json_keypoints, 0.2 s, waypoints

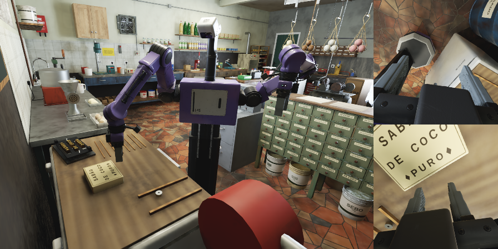R 466 -396 103, 0 -1 -100, -94 -35 1, 44. L 400 290 338, 1 0 -100, 87 -50 1, 94. Base. Camera 1220 -46 562, -93 -6 -36, -8 100 3
{"right": {"points": [465.8, -394.7, 223.2, 495.4, -384.8, 103.1, 435.8, -407.1, 103.4]}, "left": {"points": [399.1, 290.4, 457.8, 449.2, 261.7, 338.2, 350.4, 318.5, 337.5]}, "base": [0.0, 0.0, 0.000]}

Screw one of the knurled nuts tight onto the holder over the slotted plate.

{"right": {"points": [510.1, -324.5, 222.1, 532.6, -303.6, 101.8, 486.1, -347.0, 102.4]}, "left": {"points": [399.6, 289.8, 457.8, 449.1, 260.9, 338.0, 350.8, 318.7, 337.7]}}
